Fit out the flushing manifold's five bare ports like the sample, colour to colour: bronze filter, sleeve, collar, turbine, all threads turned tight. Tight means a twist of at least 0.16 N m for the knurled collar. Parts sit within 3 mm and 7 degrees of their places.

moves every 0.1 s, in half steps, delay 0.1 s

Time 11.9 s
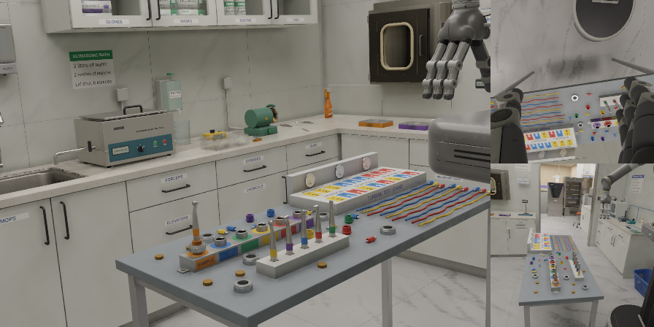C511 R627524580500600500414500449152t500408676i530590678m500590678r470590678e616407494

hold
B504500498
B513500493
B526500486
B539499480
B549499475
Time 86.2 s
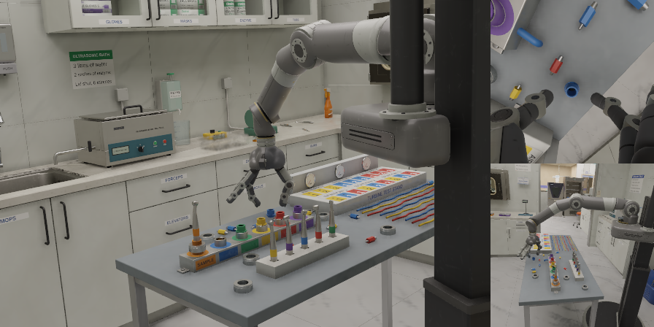C511 R512612682500600499403501523060t500457676i530621660m500541678r470625657e544495603

R501500503502500501500
Ri500503497
R498502499t500504500i500504497m500496500
R499512497t500512500m500488500
R501524498
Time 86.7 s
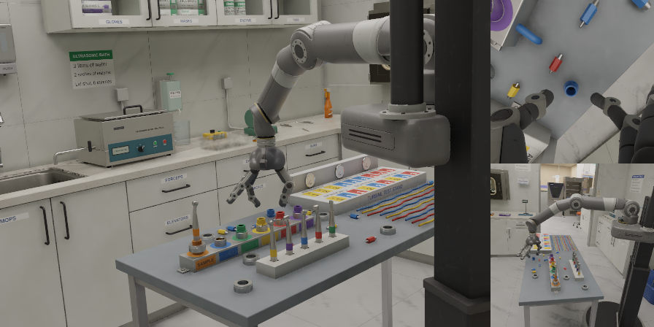C511 R512613682500600500403500523053t500460676i530623659m500537678r470625657e544495603

R501528498t500512500m500488500
R500522500t500512500m500488500
R500514500t500512500m500489500
R500508500t500505499i500498501m500492498r500498502
Rt500502500i500500499m500497500r500501500
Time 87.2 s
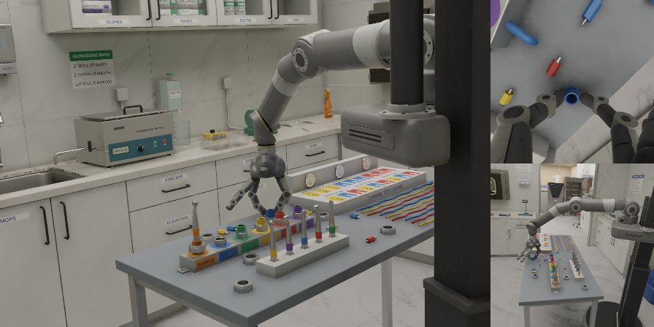C511 R512619682500600500403500523021t500476676i530624658m500521678r470624657e544500603

Rt500504499i500499500m500493498r500499501
Rt500512496i500497503m500483494r500495505
Rt500519493i500496504m500473488r500492507
Rt500519492i500493506m500472487r500492507
R500496500t500518493i500492506m500473488r500491507
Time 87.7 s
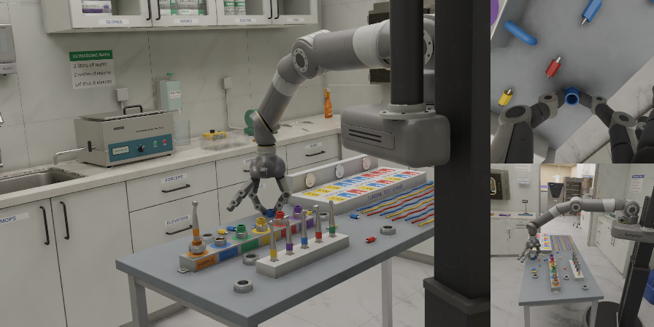C511 R512619682500600500403500523017t500478675i530620661m500519677r470618663e544500603

R500482500t500517494i500492506m500475489r500492506
R498470495t500516494i500492505r500494504
R490462475t500515495i500492505m500476490
R481460453500502500500i500492505m500477490r500498501
R469462427500504500500t500514495i500492505r500496502
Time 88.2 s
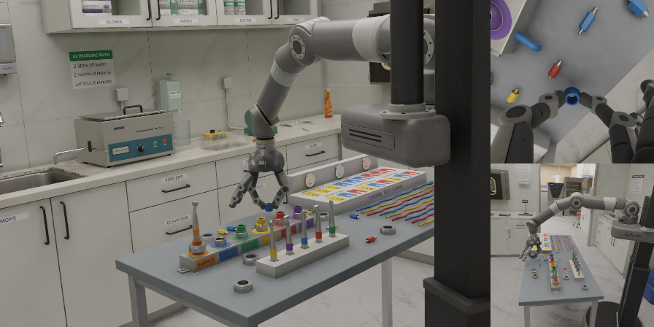C511 R510611677500600500403500523017t500478675i530608669m500519678r470608670e541487600

R461470407500506500500i500492505m500478491r500495503
R458476400498508499500i500492504r500494503
R458478400499508497500t500513495i500492504m500479491r500495503e453438441
R460482400499506497500m500479492r500496502
R458484400498506499500r500496502
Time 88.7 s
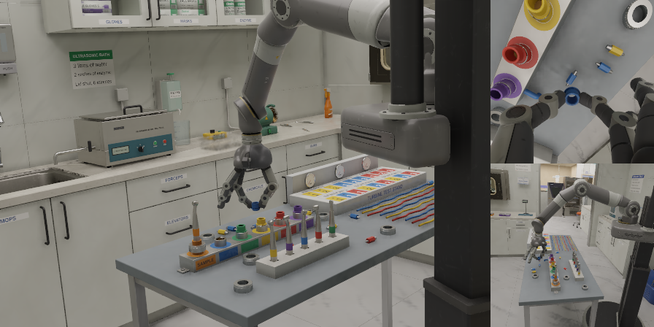C511 R499604650500600501405500530017t500478675i530596675m500519678r470601674e530467585

R458484400498508499500m500480492
R458484400498508499500
R458488400498508499500t500512496r500497501
R458490400500508500500
R458490400500506500500
